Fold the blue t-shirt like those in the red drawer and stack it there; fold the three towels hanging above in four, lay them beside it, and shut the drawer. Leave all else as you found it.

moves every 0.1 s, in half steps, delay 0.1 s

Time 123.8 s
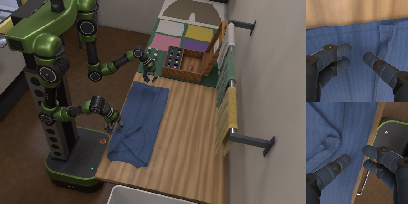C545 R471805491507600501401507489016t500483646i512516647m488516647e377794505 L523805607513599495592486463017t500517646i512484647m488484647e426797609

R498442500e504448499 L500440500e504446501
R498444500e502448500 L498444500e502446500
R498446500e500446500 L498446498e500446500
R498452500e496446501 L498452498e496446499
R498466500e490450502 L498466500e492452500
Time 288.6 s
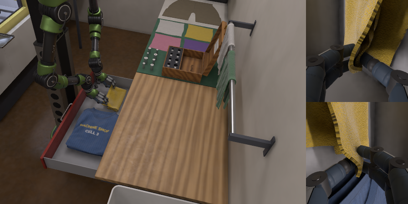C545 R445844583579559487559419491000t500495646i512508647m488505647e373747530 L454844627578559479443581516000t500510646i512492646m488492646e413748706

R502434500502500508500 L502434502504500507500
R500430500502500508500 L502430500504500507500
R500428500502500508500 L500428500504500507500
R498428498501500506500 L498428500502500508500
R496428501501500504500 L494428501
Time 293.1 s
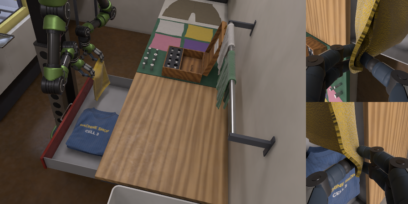C545 R423788587573568489567427489000t500495646i512508647m488505647e392736506 L433788631571568481435573519000t500510646i512492646m488492646e436740719

R502538491499502504500 L504538491499498504500
R509540492 L510540490
R521534492 L522534489
R533528491 L533528491
R541522489 L541522491
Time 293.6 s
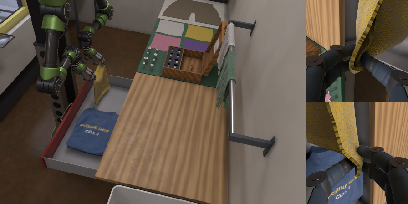C545 R425795586571569488568428489000t500495646i512508647m488505647e387736506 L434795629570569482433572518000t500510646i512492646m488492646e431740719

R545518490 L545518490
R547516490 L547516490
R547516490500500502500 L547514490500500502500
R549514490 L547514492
R549514490 L547514490
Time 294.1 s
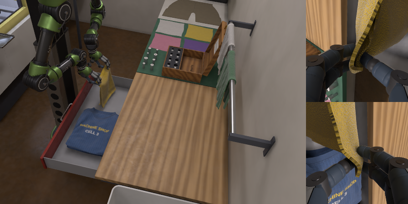C545 R434799584571570488569428489000t500495646i512508647m488505647e369737512 L444799627569570482433572518000t500510646i512492646m488492646e417741720

R547514490 L547516492
R547514490 L547516490
R547516490 L547516490500500502500
R547520490500500502500 L545518490
R545524490 L543522491
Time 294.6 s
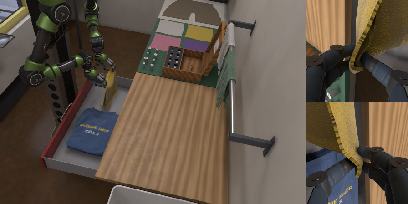C545 R445803581570570488569429489000t500495646i512508647m488505647e357740525 L455803625568571482432571518000t500510646i512492646m488492645e405743715

R541526491 L541526491
R537530492 L540532494
R535534493 L538534494
R533538493 L533538493
R531540493 L531538493
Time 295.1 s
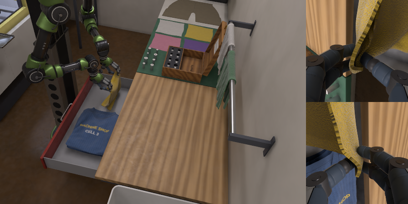C545 R453809580570571489570429489000t500495646i512508647m488505647e356743537 L463809623568571482432571518000t500510646i512492646m488492645e399746707

R529540494 L529540494
R529540494 L527540494
R527540494 L527542494
R529542494 L527542494
R527542494 L527542494
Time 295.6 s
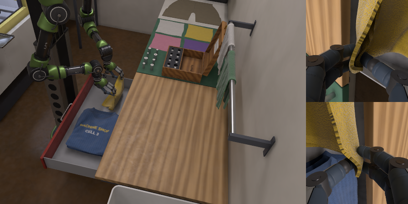C545 R460818578570571489570429489000t500495646i512508647m488505647e358746544 L469818622568571482432571518000t500510646i512492646m488492645e398748701

R527542494 L525542495
R523544495 L523544495
R518544496 L518544496
R502542500500500498500 L504542501500500498500
R487538505499500496500 L487538507499500496500
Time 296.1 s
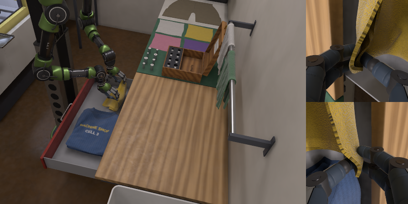C545 R465826577570571489570429489000t500495646i512508647m488505647e363749549 L474826621568571482432571518000t500510646i512492646m488492645e399750695

R471532510499500494500 L471532510499500494500
R460526513499498494500 L460526515499502494500
R456522513498498492500 L456524515498502492500
R454524514498500492500 L454524516496502493500
R456524515500500492500 L456524513496500493500
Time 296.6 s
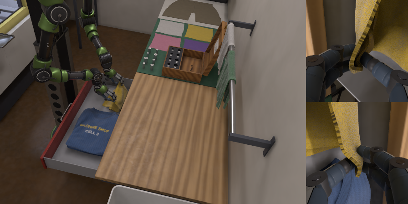C545 R459833579572568488567427490000t500495646i512508647m488505647e363748544 L469833623571568481435574518000t500510646i512492646m488492646e400749698

R456526515500500492500 L456524515496500493500
R458528513500500492500 L458526513498500492500
R460530513498500490500 L460530515498500492500
R464534512498500492500 L464534512498500492500
R466536511498498492500 L466538511498500492500
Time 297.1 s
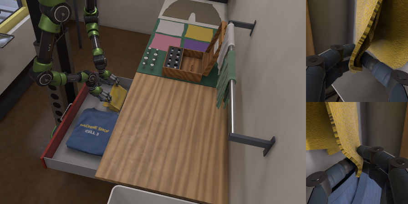C545 R450839582577562487562422490000t500495646i512508647m488505647e366747535 L459839626576562480440578516000t500510646i512492646m488492646e405748705

R471538510500498492500 L471538508498500492500
R475536507 L475536507497500495500
R481532506501500494500 L481532506497500497500
R485526505499500496500 L487526505499502496500
L491516504
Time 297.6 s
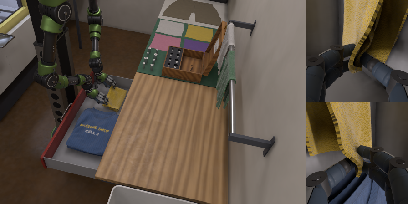C545 R445846584580559487558419491000t500495646i512508647m488505647e374748531 L455846628578559479443581515000t500510646i512492646m488492646e413748706

hold
L498502500500500500500
hold
hold
R502492500500500502500 L502492500500500502500
R503484497501500504500 L503482497501500506500
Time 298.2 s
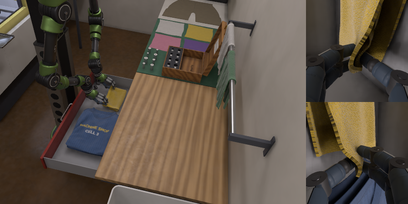C545 R444848584581558487557418491000t500495646i512508647m488505647e376748531 L454848628579558479444582515000t500510646i512492646m488492646e415749705

R507474496502500508500 L507472496502500510500
R511468494502500512500 L511466496502500512500
R517462492503500514500 L515460495503500514500
R521458492501500516500 L519456494505500515500
R527456490502500518500 L525454491506500519500
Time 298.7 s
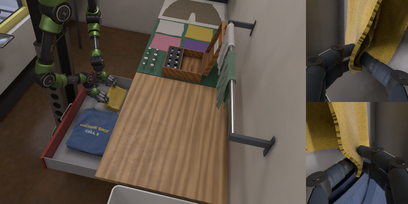C545 R446842583576564488563423490000t500495646i512508647m488505647e370747531 L456842627574564480438577516000t500510646i512492646m488492646e409747707

R530456489502500520500 L529456490507500521500
R534460489505502522500 L534460489505500522500
R536462488505502522500 L536464488507500521500
R537468490502500520500 L536468488506498519500
R537472490502500518500 L535472491506498517500
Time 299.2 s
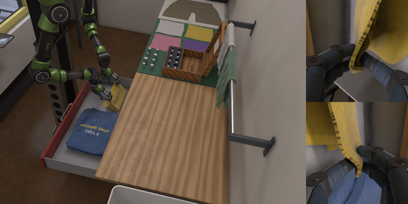C545 R452834581566575489574434488000t500495646i512508647m488505647e362747541 L462834625564575483428566519000t500510646i512492646m488492645e400748702

R531480491501500514500 L531478491503500514500
R525484493502500512500 L525484493502500512500
R515490495
L508496498
R502498500
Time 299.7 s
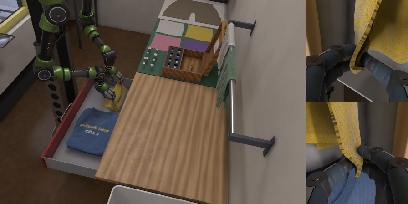C545 R458830579559580491579441487000t500495646i512508647m488505647e364749549 L467830623557581485422559521000t500510646i512492646m488492645e399750694

hold
hold
R500488500 L500488500
R500476500500500498500 L500476498500500498500
R502460500 L502460498499500496500
R504448499499500496500 L502448498
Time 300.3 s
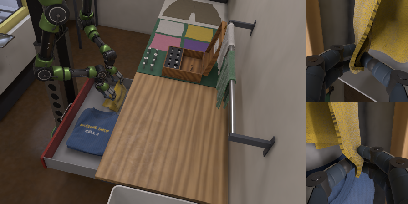C545 R458829579559580491579441487000t500495646i512508647m488505647e364749549 L467829623557581485422559520000t500510646i512492646m488492645e398750694

R505438497499500494500 L506436499499500494500
R509430496498500492500 L509430496498500492500
R515428495496500493500 L517426494498502492500
R521428493 L523428493501502494500
R531432491499502496500 L533432491501500496500
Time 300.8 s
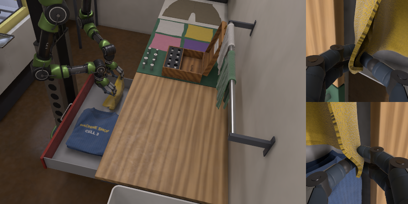C545 R459817579561578490577438488000t500495646i512508647m488505647e361748548 L469817623560578484424562520000t500510646i512492646m488492645e397749696

R541436489 L541436489
R550442487 L548442488
R556450486 L554450486
R562460485 L562460485
R566470484498500500500 L568470485
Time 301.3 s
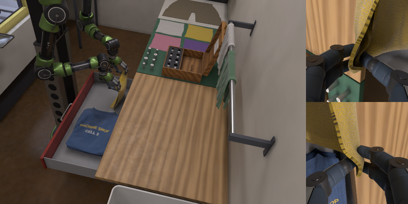C545 R467804577563577490576436487000t500495646i512508647m488505647e365750552 L476804621562577484426564520000t500510646i512492646m488492645e399751690

R570484485499500506500 L572484485501500506500
R574498484501500514500 L574498484502500512500
R574510484502500518500 L574510484504500518500
R574518484502500520500 L572518485506500519500
R572522485502500518500 L572524485506500519500
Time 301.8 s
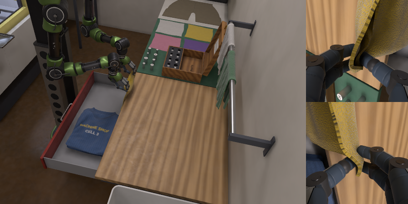C545 R481800574559580490579440487000t500495646i512508647m488505647e381754559 L491800617559579484423561521000t500510646i512492646m488492645e409755677

R570526485504500518500 L570526485506500519500
R568528485504500518500 L568526485506500519500
R568528485504500520500 L568526485506500519500
R568528485503500522500 L568528485504500520500
R568530485503500522500 L569532487505500522500
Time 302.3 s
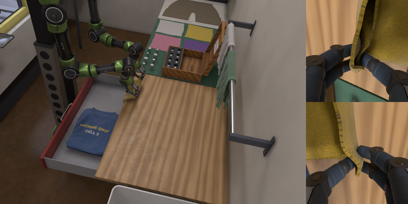C545 R498806570547588492587452486000t500495646i512508647m488505647e401755563 L507806614546588488415547523000t500510646i512492646m488493645e425755664

R568532485503500522500 L567534488505500522500
R567534486503500522500i500478489 L567534488507500521500
R561534487503500522500 L561534487507500521500m500518492
R555532488504500520500 L555532488506500519500
R545526490503500516500 L543526491503500516500
